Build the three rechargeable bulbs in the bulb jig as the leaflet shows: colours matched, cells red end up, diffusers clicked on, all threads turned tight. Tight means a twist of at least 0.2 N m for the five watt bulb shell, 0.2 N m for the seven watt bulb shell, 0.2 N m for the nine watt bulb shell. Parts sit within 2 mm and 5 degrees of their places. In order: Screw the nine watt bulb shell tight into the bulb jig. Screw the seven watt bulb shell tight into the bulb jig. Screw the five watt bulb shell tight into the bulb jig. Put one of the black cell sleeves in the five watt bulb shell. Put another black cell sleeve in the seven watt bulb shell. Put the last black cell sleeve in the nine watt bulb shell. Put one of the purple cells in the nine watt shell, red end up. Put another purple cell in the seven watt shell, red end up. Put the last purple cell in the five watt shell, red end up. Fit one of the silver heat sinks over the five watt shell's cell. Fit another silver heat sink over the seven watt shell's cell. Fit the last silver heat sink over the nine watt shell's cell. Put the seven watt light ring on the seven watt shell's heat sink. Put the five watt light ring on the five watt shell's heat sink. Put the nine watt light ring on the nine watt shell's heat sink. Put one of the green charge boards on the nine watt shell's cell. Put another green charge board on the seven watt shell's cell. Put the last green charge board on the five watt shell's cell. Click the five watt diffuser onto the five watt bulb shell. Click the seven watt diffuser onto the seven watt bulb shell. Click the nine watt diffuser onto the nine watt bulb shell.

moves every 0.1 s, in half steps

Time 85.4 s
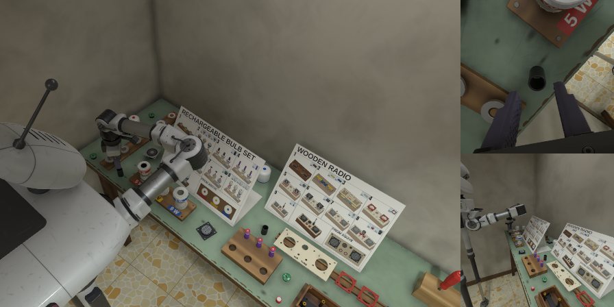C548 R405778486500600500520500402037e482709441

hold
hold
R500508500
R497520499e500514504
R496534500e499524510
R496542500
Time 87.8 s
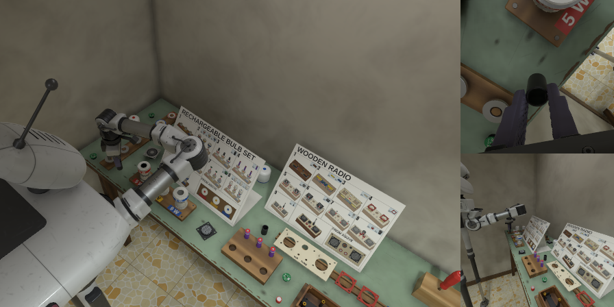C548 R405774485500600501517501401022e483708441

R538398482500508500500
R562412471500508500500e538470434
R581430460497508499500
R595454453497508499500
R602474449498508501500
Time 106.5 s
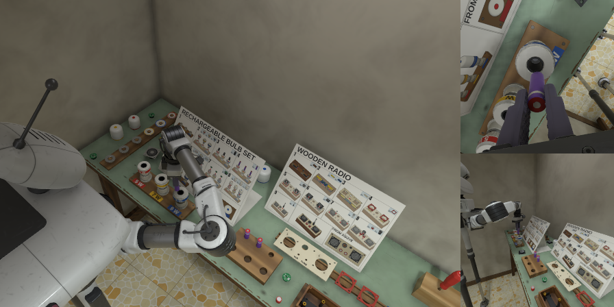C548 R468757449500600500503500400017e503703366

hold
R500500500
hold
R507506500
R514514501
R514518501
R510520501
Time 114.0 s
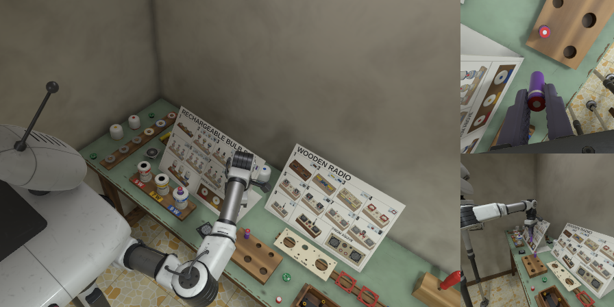C548 R518751422501600500503500400017e492707336

R389500567e518488538
R390502569e525494550
R390500569e524486560
R389500567e520476569
R389500567e518472578
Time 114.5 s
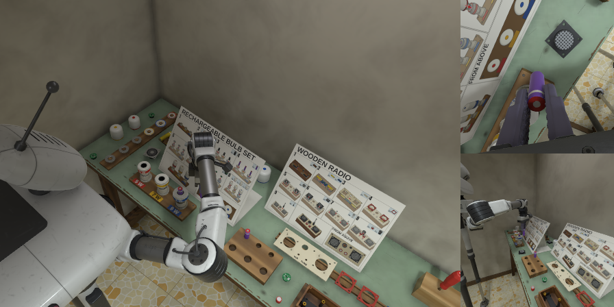C548 R488752440500600500503500400017e498702351

R389500567e522484589
R390500569e528506607
R391502566e522510617
R394502564e509496618
R410506555e505510608
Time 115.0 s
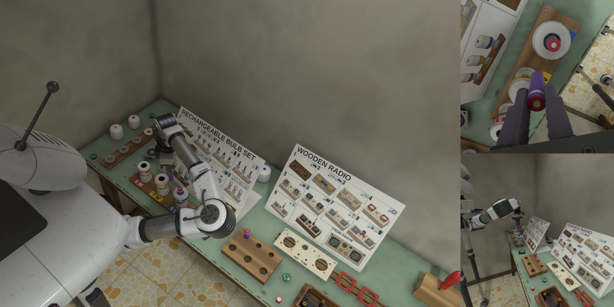C548 R458752458500600500503500400017e503700380

R432514542e503522589
R461526525e501518553
R483528510e500510523
R494518501500500500500e501506506
Re501502502
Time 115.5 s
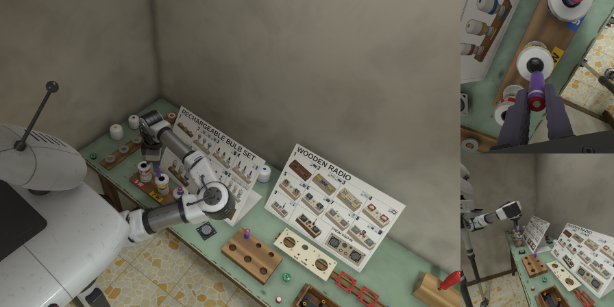C548 R448757464500600500503500400017e503703393

hold
hold
R507508500
R515518503
R514524501
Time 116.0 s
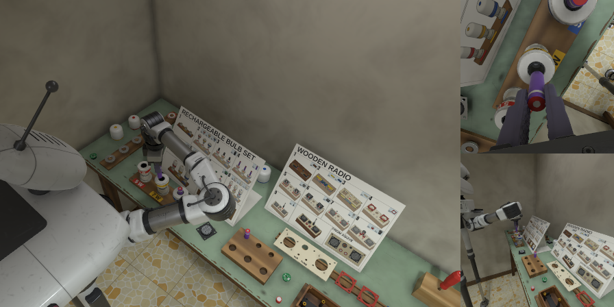C548 R450759465500600500502500400017e504705392

R506526499
R502534499
R500542500
R500542500
R500534500
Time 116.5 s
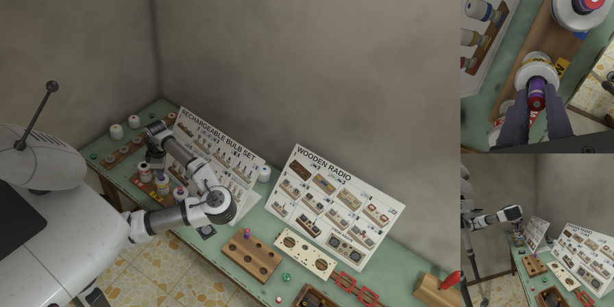C548 R451769465500600500502500400017e505708392

R499520498
hold
hold
hold
R500502500500500500510
hold
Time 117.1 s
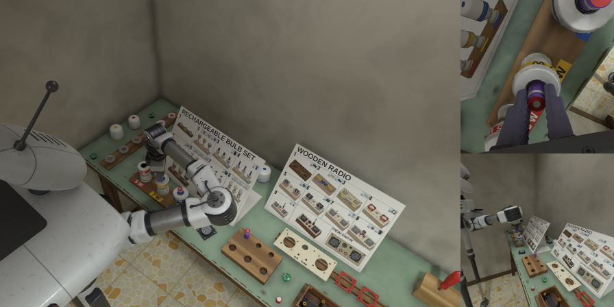C548 R451771464500600500503500400017e505709392

hold
hold
hold
hold
R500486500
R503470501500500500505
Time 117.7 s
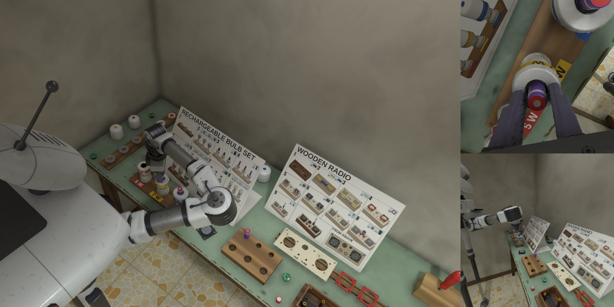C548 R451771464500600500503500400027e505709392

R508452498e497486490
R516442491e497484479
R538456478e501494455
R562480464e505510430
R584496449e505522406
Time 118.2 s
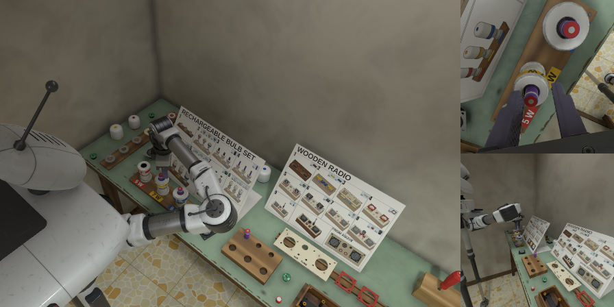C548 R459760460500600500503500400032e505707382

R599504440e501530395
R604506437e494530395
R606506436e487530403
R605506438e483528412
R607506437e480524422
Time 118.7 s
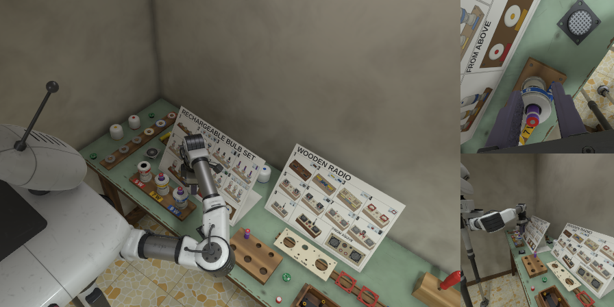C548 R487761443500600500503500400032e503716355

R606506436e477522430
R606506436e473500437
R605506438e470484445
R606504436
R604506437
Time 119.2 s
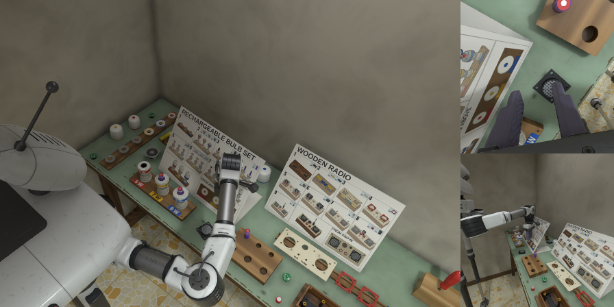C548 R513762427500600500503500400032e496717338

R597514441
R576532456
R550548471
R526546485
R510534494
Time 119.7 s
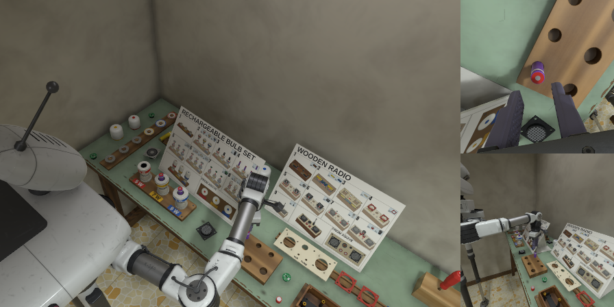C548 R534771414500600500503500400032e495723334

R502518499
hold
hold
hold
R499510503
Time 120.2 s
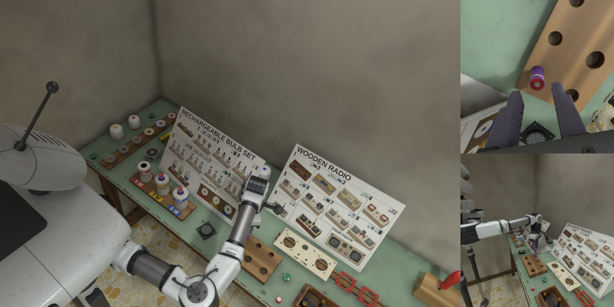C548 R534773414500600500502500400032e495724333

R498524501
R500538500
R500544500
R500540500
R500528500
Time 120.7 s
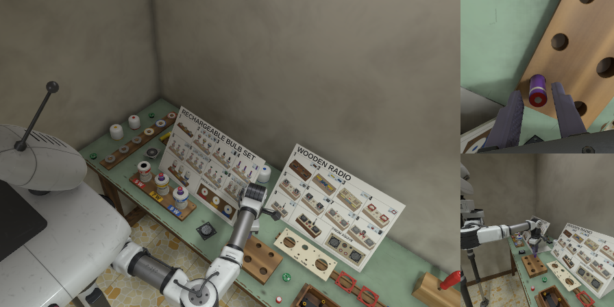C548 R534783414500600500502500400032e495728333

R500514500
hold
hold
R500500500500500500468
hold
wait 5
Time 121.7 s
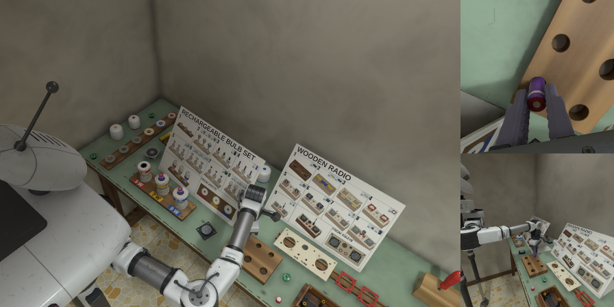C548 R534784414500600500502500400018e495729333

hold
hold
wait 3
R500486500
R500468500
R500438500
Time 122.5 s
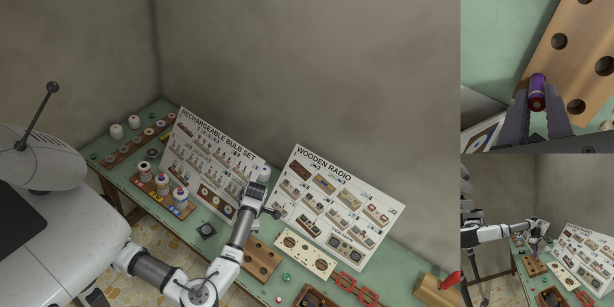C548 R534779414500600500502500400017e495727333

R495412503
R480394514e500450512
R461394525e501450518
R435416540
R414442555
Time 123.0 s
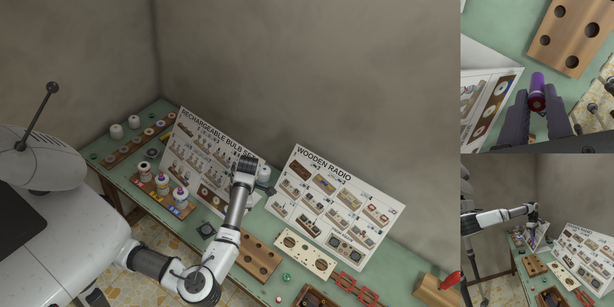C548 R525756420501600500503500400017e495714336

R400470563
R395488566
R393498567
R392500568
R392500568e521478567
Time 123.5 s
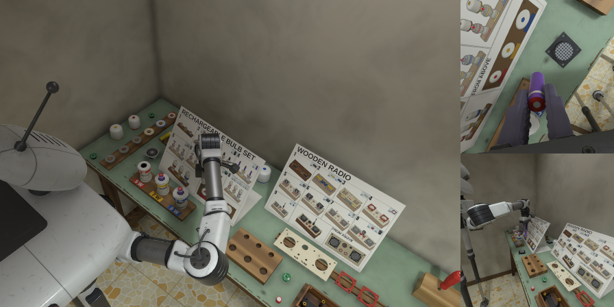C548 R494751439501600500503500400017e498706348

R393500570e519476577
R394502569e516472586
R393502567e513478594
R392500568e517500608
R393500570e510502617
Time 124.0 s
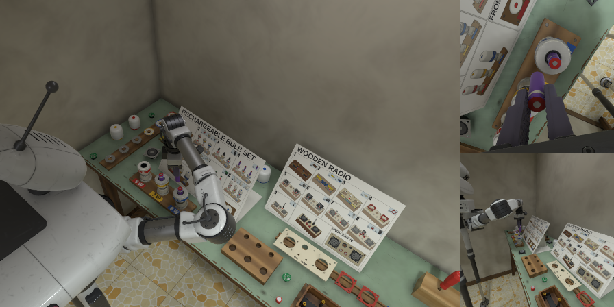C548 R465752458500600500503500400017e503701373

R394500569e499498621
R393500567e493506627
R393500567e482502627
R398502564e468492619
R413508553e470512603
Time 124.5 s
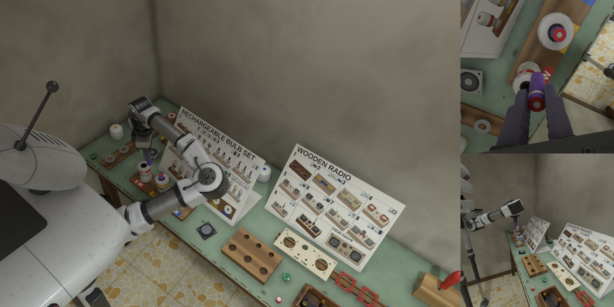C548 R436752476500600500503500400017e499700407

R434514541e477524583
R461524525e487520549
R483526510e495510519
R497516502e500508504
R500506500e501506502
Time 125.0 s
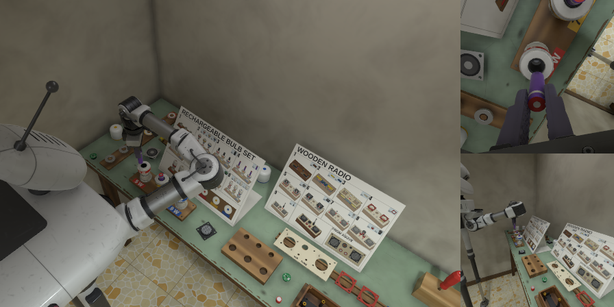C548 R429757480500600500503500400017e495704419

hold
hold
R509508499
R518516499
R515522498
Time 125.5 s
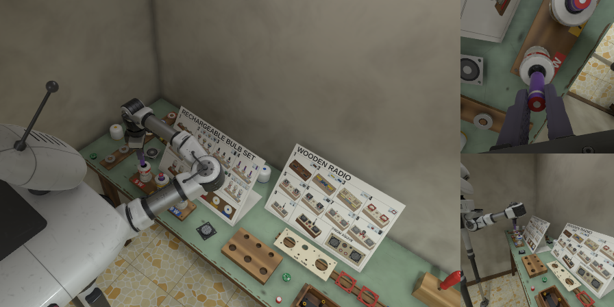C548 R431759480500600500503500400017e497706418

R506526499
R500536500
R500544500
R500542500
R500534500
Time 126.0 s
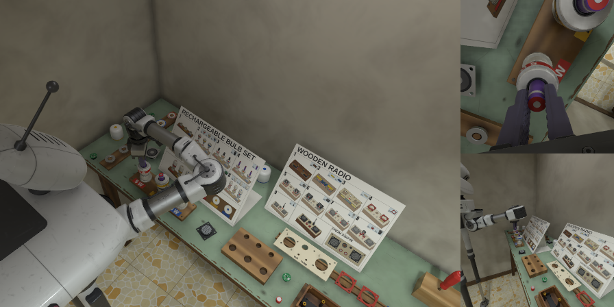C548 R431770480500600500502500400017e498710418

R499518498
hold
R500500500
hold
R500500500500500500510
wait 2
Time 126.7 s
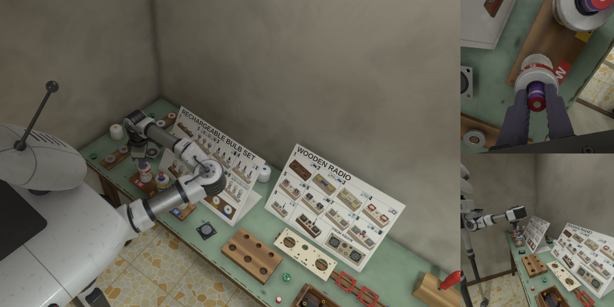C548 R431771480500600500503500400025e498711419

hold
hold
hold
R500488500
R500474500500500500529
R498456504
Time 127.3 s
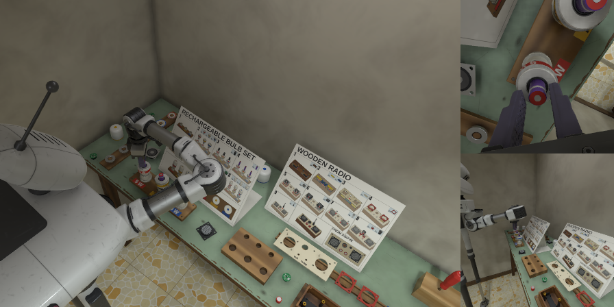C548 R431767480500600500503500400027e498709418

R490444506500498500500
R469458518499496498500e476484535
R447480531499494498500
R422498546500492500500
R408508552500492500500
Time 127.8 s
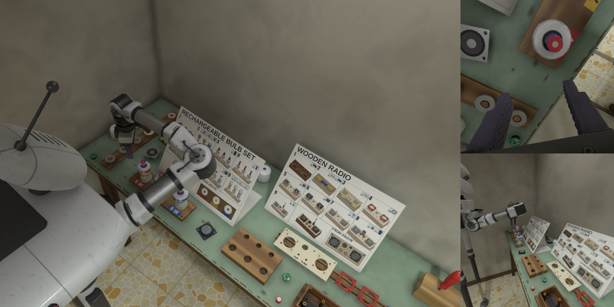C548 R417760488500600500508500400056e490705429

R401514556500492500500
R401522556500490500500
R411544550501490502500
R425566542503490501500
R450578529502492499500e460546547
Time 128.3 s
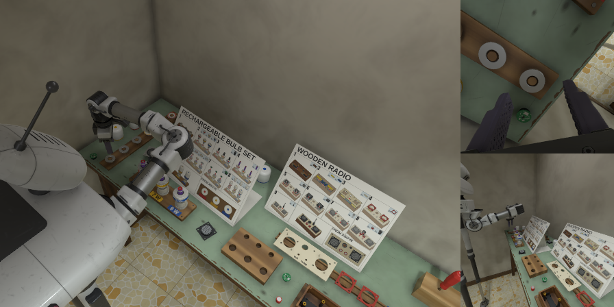C548 R394771501500600500517500401056e471709451

R471578517500494500500
R488562507501494502500
R498538501
R502516499
R500506500
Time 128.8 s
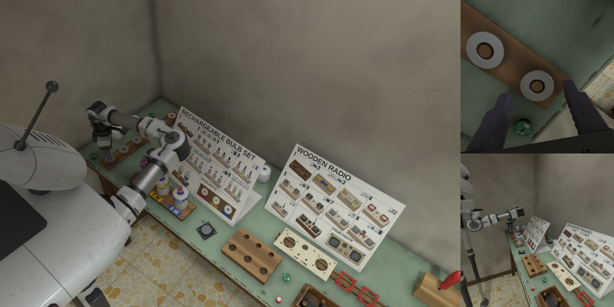C548 R391783503500600500520500402056e468716455

hold
R500500500
hold
R497506499
R496514500
R496526500
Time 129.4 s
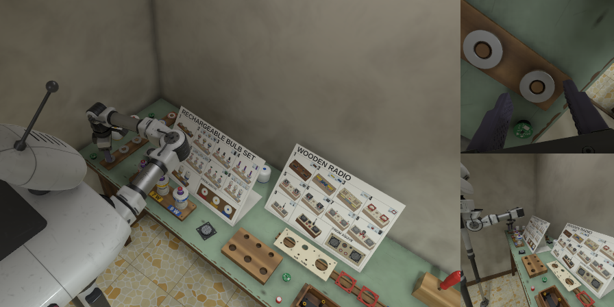C548 R391785503500600500520500402056e468717456

R496534500
R497530499
R499520498
R500510500
hold
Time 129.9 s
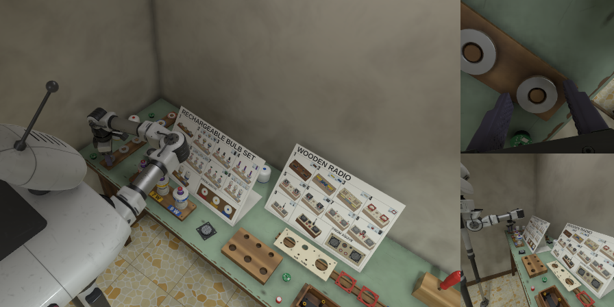C548 R390791503500600500520500402056e467720457

R500500500
R499500498500500500460
R500500500500500500460
R500500500500500500460
hold
hold
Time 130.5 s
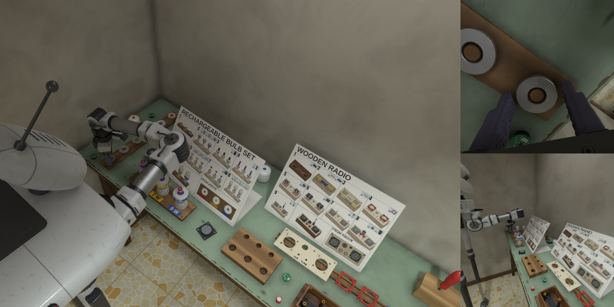C548 R390791503500600500520500402052e467720457

R500500500500500500460
R500500500500500500490
R500500500500500500490
R500500500500500500490
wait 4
R500488500
R500472500
R504448500
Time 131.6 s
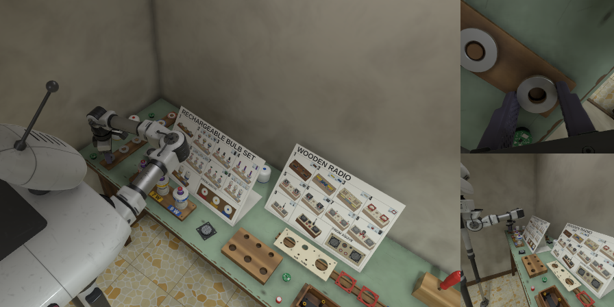C548 R390788503500600500520500402042e467719456

R510426497
R522412487
R540408477
R562420464
R578438452e564476435
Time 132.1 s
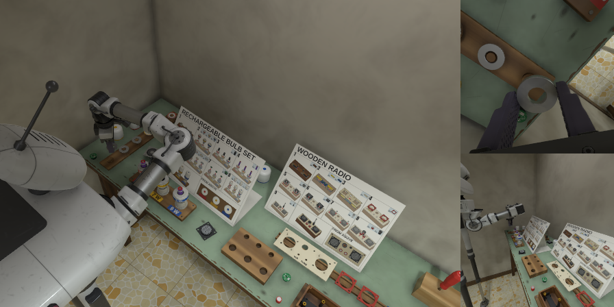C548 R399766497500600501520501402042e475707447

R589462446
R592480444
R585490448
R571494456
R551498468
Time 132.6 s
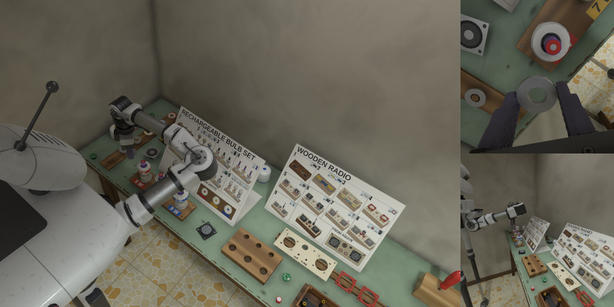C548 R422760483500600501520501402042e492705426

R531500482
R514500492
hold
R500500500
hold
R503502501
R508506498e507512496
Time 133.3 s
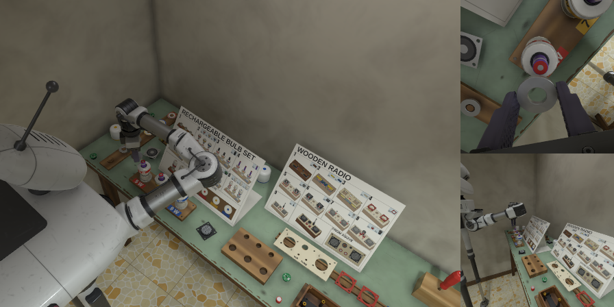C548 R426760481500600500520500402042e495706422

R514512496
R521520497
R526524496
R517522497
R506520499
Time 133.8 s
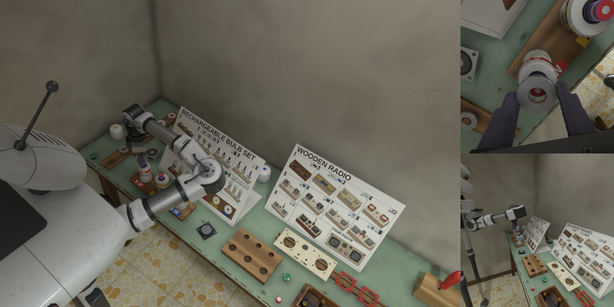C548 R431765480500600500520500402042e497710419

R502524499
R502528499
R500526500
R500520500
R500512500
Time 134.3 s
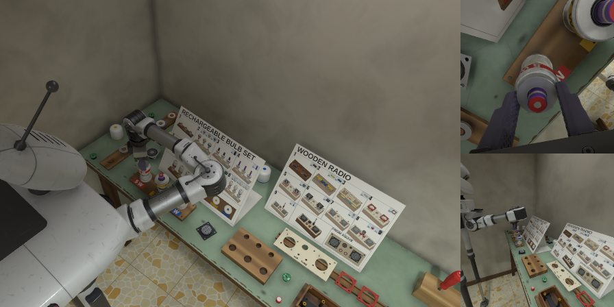C548 R431772480500600500520500402042e498712419

R500504500
hold
hold
R500502500498500501510
hold
hold
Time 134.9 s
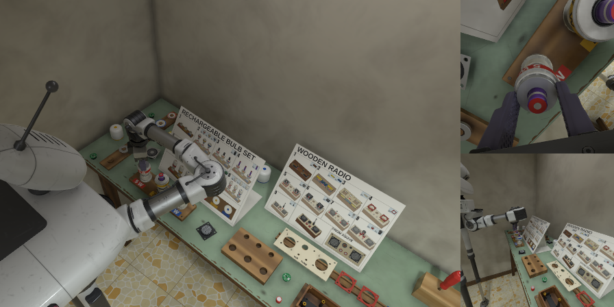C548 R431772480500600500520500402042e498713419

hold
hold
hold
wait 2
R500488500
R500472500500500500504
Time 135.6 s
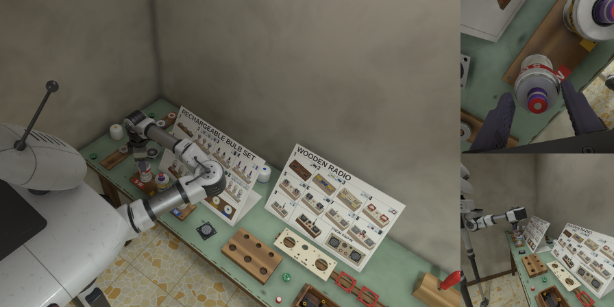C548 R431771480500600500520500402052e498712419

R498452504500502500500
R494442510
R479456528500504500500
R464478549500506500500
R446496571500508500500e452498577
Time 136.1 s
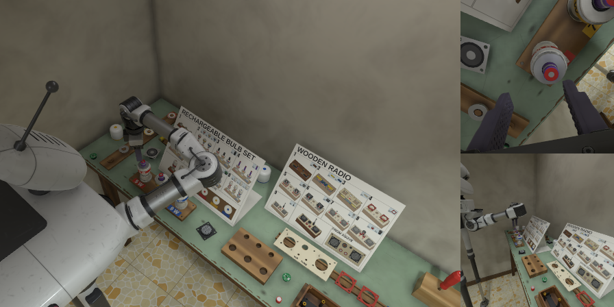C548 R427760486500600500517500401056e493706425

R434508585502508499500e439504589
R429514593502508499500e427508594
R429520593502510499500
R434542585500510500500
R445564572502510499500
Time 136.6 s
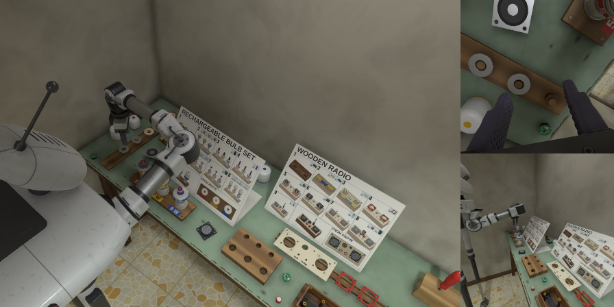C548 R410763507500600500509500400056e474709448

R462580550502508499500
R479582528503506501500
R491564512503504501500
R498540504
R500518500500502500500
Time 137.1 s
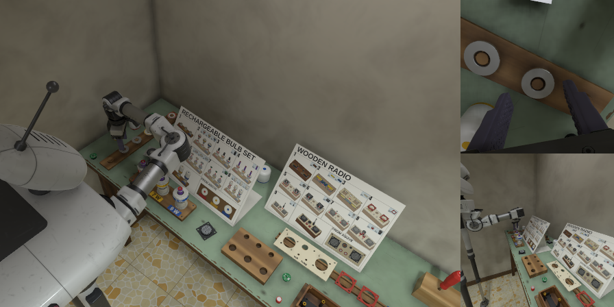C548 R403782517500600500503500400056e468718455

hold
hold
hold
R497516499
R496530500
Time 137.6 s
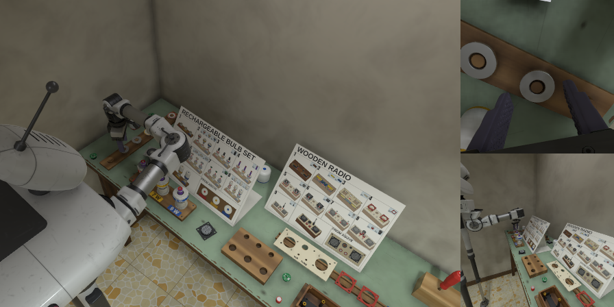C548 R402785517500600500502500400056e468719456

R496536500
R497532499
R499520498
R500508500
hold
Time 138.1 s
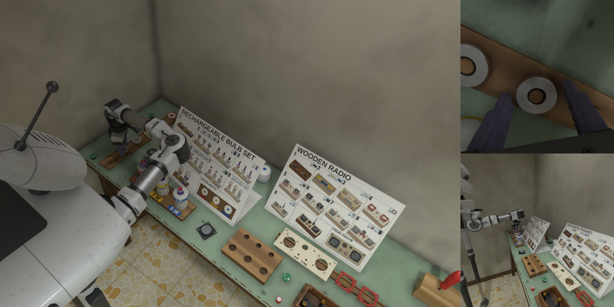C548 R402791517500600500502500400056e468722456

R500500500500500500460
R500498500500500500460
R500498500500500500460
hold
R500500500500500500460
R500500500500500500490
R500500500500500500490
R500500500500500500490
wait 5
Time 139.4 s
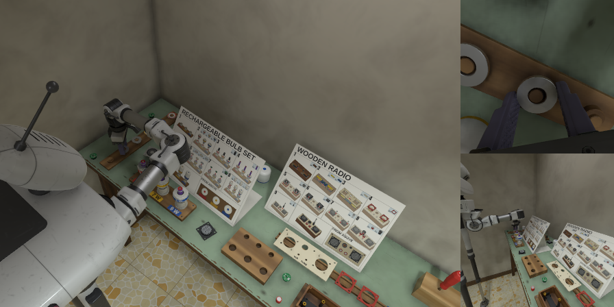C548 R402791517500600500502500400042e468722456

R500486500
R500466500
R504436495
R512412488
R528400469
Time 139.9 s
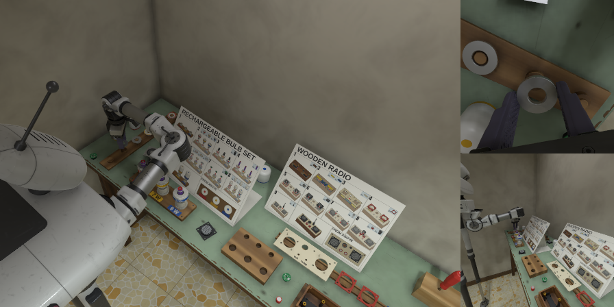C548 R403778516500600500502500400042e469715454

R546406448e550454447
R563430426e568466430
R576456412e578476415
R581478404498500501500e581488404
R584490402e577494394
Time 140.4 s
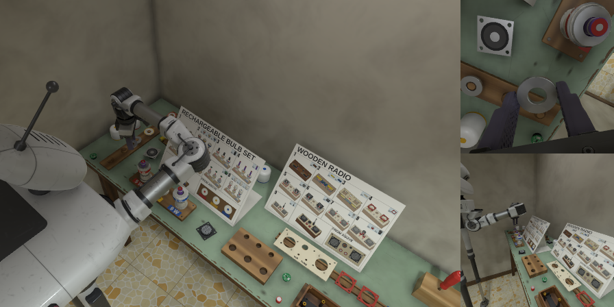C548 R420761496500600501503501400042e487706434

R585496399e571502389
R583496400
R576496409
R567498421498500501500
R547500442
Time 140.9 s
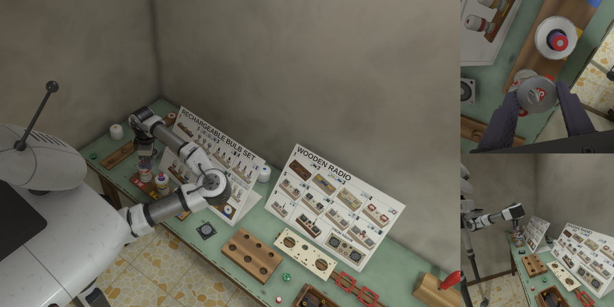C548 R442760471500600501503501400042e502707404

R530500464
R514500485
hold
hold
R500500500
R502500499
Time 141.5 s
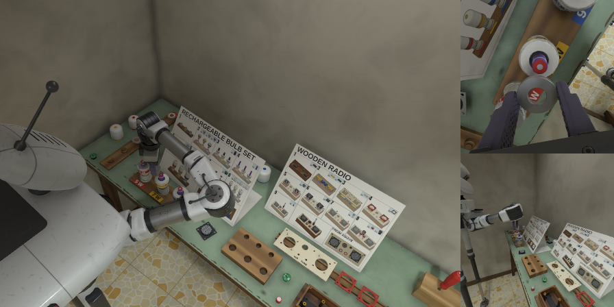C548 R445760466500600500503500400042e504708397

R508506498e505510493
R516512495e506516487
R523518491e508518479
R524522490
R517520493
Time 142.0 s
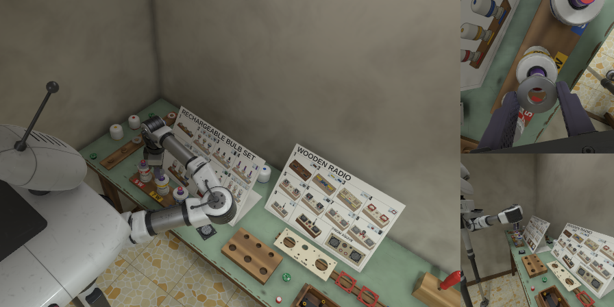C548 R450764464500600500502500400042e506711393

R508520498
R502524499
R500526500
R500526500
R500522500
